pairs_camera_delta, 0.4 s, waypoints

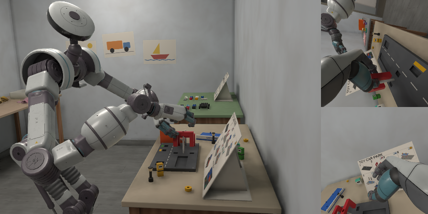R 101 62 1445, 36 41 84, 91 4 -41, 50, tips 22 23 153, 30 93 154, 6 93 154. L 73 143 1699, 76 64 -1, 17 -20 97, 15, tips 22 -38 153, 29 -73 154, 6 -74 154. Base. Camera 601, -4 -98 -20

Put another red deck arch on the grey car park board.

R: position x=+0 y=+0 z=+0 grip=-1 thumb thumb_x=+0 thumb_y=+0 thumb_z=+0 index index_x=+0 index_y=+0 index_z=+0 middle middle_x=+0 middle_y=+0 middle_z=+0 | L: position x=-1 y=+5 z=+0 rotation rx=+0.1 ry=-0.5 rz=+0.4 grip=-14 thumb thumb_x=+1 thumb_y=-19 thumb_z=-6 index index_x=+0 index_y=+12 index_z=-5 middle middle_x=+1 middle_y=+7 middle_z=-3 | base forward=+0 left=+0 turn_left=+0.0
